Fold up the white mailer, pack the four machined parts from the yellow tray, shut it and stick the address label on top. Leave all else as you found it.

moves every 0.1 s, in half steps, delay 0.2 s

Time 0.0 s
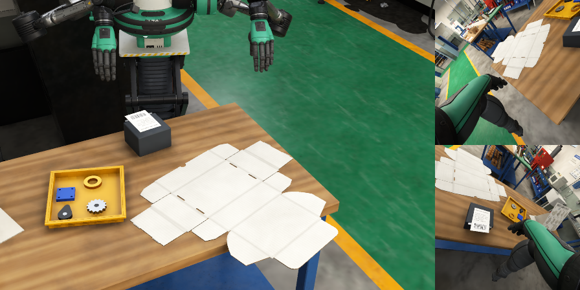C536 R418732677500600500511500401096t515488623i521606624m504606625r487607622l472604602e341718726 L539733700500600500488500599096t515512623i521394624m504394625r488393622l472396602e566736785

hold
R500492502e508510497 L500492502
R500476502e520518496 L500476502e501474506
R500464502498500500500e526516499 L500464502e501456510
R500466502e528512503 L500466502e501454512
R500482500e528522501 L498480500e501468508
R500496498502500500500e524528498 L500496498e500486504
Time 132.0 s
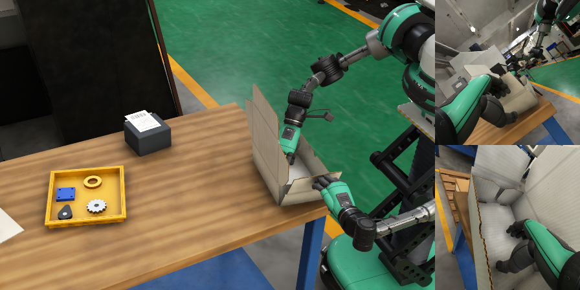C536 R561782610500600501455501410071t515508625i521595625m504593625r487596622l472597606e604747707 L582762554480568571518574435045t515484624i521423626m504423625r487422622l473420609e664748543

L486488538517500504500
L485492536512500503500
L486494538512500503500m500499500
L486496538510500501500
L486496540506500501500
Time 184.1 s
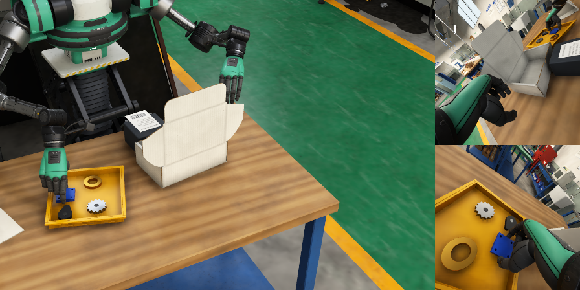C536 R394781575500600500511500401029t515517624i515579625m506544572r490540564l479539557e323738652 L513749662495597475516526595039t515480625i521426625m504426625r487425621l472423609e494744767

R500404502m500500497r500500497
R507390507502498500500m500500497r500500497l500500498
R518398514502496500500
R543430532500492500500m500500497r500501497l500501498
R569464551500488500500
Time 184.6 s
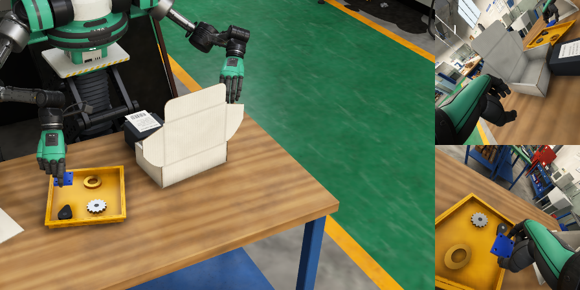C536 R394766575500600500512500401029t515517624i515578625m506544568r490539560l479539554e323732648 L513749662495597475516526595039t515480625i521426625m504426625r487425621l472423609e494744767

R585484564500484500500
R587488566500484500500m500501498r499501499l500501499e546504493
R587492566500484500500e550504493
R585492566500484500500e554506497
R585494568500484500500r500502499l500501499e558508498
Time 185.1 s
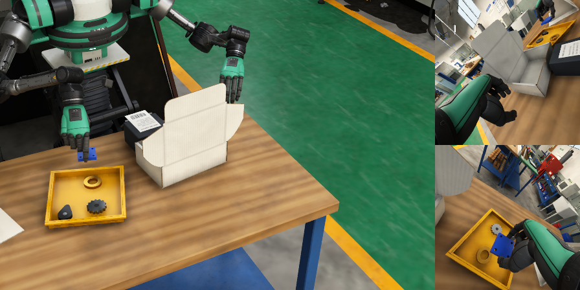C536 R410753587500600500522500402029t515517624i515578625m506544565r490540557l479540552e332732646 L513749662495597475516526595039t515480625i521426625m504426625r487425621l472423609e494744767

R587492564500486500500e562504500
R589496562502484500500e566502501
R592494555500484498500
R595496549498484498500
R599498542498482498500
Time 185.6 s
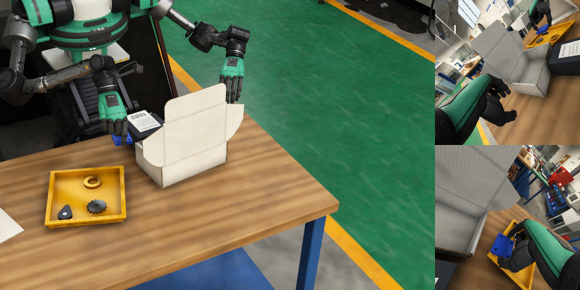C536 R436751606500600500537501407030t515517624i515578625m506545563r490542556l478542551e349733645 L513749662495597475516526595039t515480625i521426625m504426625r487425621l472423609e494744767

R600496538498482498500
R602498538498484498500
R602500538498484498500
R600500536498482496500
R596514531498484496500e567478529
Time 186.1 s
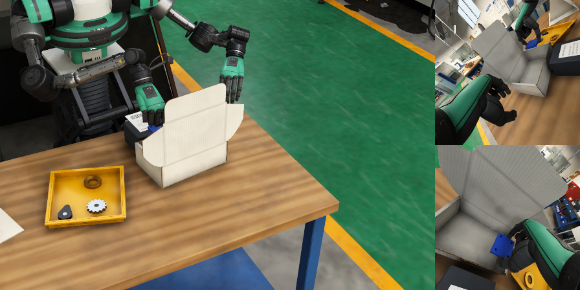C536 R460750617500600499550499413030t515517624i515578625m506545563r490543556l478542551e370731649 L513749662495597475516526595039t515480625i521426625m504426625r487425621l472423609e494744767

R587532523498486496500e559482532
R559564506t500518497e539502528
R531592489500496498500
R516606478
R512602477e512516519
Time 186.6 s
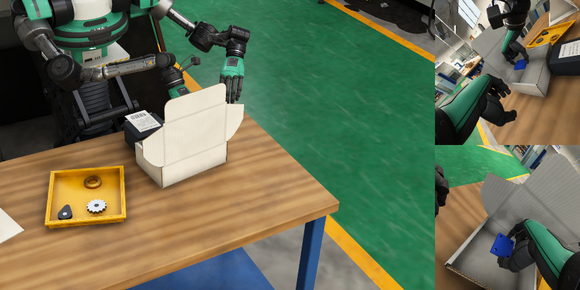C536 R487758625502600497562497422030t515517624i515578625m506545563r490543556l478542551e387726658 L513749662495597475516526595039t515480625i521426625m504426625r487425621l472423609e494744767

R507574485e509506511
R501542492e502502502
R500526498
R498522496
R498514498e500498500
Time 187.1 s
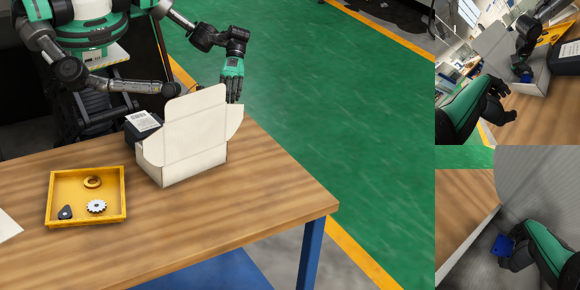C536 R490779621502600498563497422030t514517624i515578625m506545563r490543556l478542551e390729662 L513749662495597475516526595039t515480625i521426625m504426625r487425621l472423609e494744767

Re500496498
hold
hold
R500500500
hold
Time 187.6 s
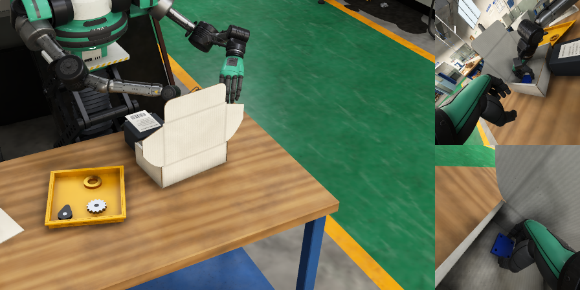C536 R490782621502600498563497422030t514517624i515578625m506545563r490543556l478542551e391729662 L513749662495597474516526595039t515480625i521426625m504426625r487425621l472423609e494744767

hold
R500500498
Rt501516497i502484498
Rt501507499i501493499
Rt500499500i500501500
